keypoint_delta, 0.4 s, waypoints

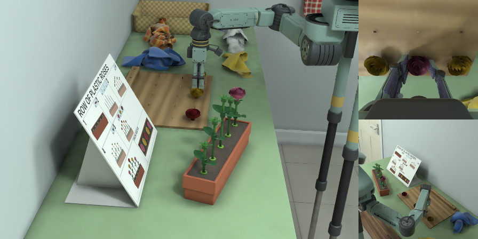R 96 768 1881, 0 100 0, 10 0 99, 47. Base. Camera 806, 1 44 90, 100 -3 0

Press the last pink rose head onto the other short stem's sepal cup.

R500488501501500507499500489 B499500500
